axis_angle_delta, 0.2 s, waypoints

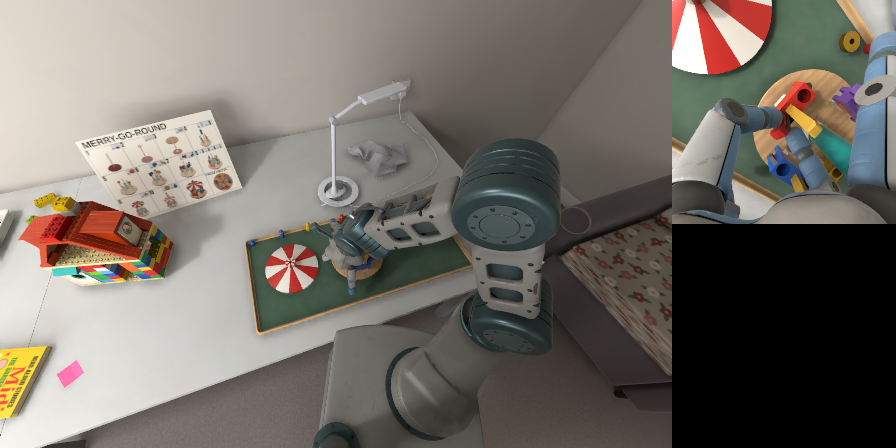R 379 206 835, 30 12 -95, 41 -91 1, 12, tips 0 -16 157, 109 0 151, 0 15 157, -109 0 151. Base. Head 8 55. Camera 11 173 1526, 57 8 -82, 14 -99 0

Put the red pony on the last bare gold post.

gripper: 1.6; thumb: 0.0 -0.2 0.0; index: 0.4 0.0 -0.3; middle: 0.0 0.3 0.0; ring: -0.4 0.0 -0.3
